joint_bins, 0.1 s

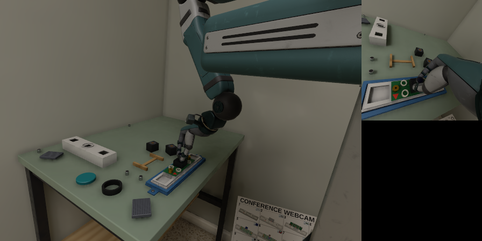R joints -6 77 139 -77 25, 350 59 860, 9 26 -96, 97 -24 2, 10, tips 16 28 125, 15 62 126, 7 44 66. Torso joints 837. Base. Camera -107 387 1133, 79 -55 -26, -55 -83 8

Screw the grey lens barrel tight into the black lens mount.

122 125 128 130 88 44 128 126 128 128 130 128 128 128 128 128 128 128 128
